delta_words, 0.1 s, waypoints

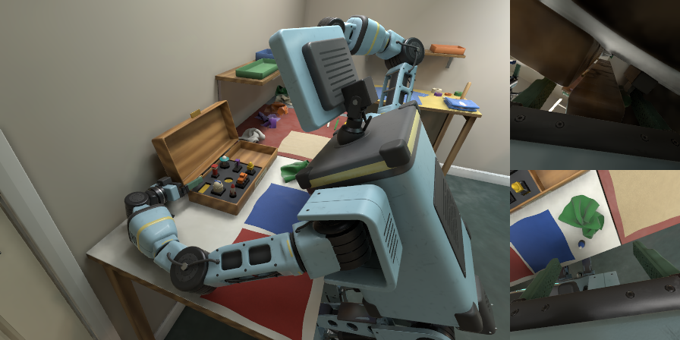R 244 263 920, 0 100 0, 54 0 84, 110. L -232 539 751, 54 10 84, -82 31 49, 108. Base. Camera 1374, 1 55 84, 100 -3 0

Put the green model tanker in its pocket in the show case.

R right 0 L left 1 near 5 tipaway 0 close 1 B500500500
